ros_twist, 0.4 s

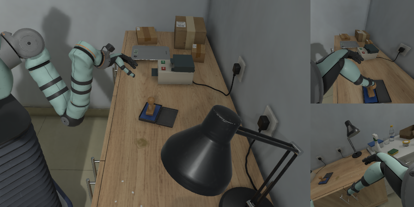R 495 -58 292, -24 86 -46, 97 22 -9, 81, tips 13 -10 103, 18 89 104, 3 90 105. L 347 489 210, 62 51 -59, 67 -74 6, 63, tips 12 -2 104, 18 -77 105, 4 -77 105. Camera 962 -52 711, -53 57 -63, 71 70 4

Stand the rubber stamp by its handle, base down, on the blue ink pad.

finished: true
